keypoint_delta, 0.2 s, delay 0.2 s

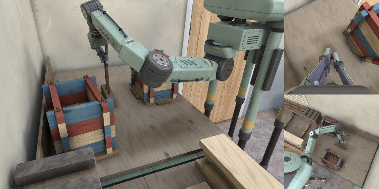R -179 304 951, 6 91 41, 99 0 -16, 7. Base. Camera 1340, 1 47 88, 100 -1 0

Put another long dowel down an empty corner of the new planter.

R500463500506500499493500502 B500500500
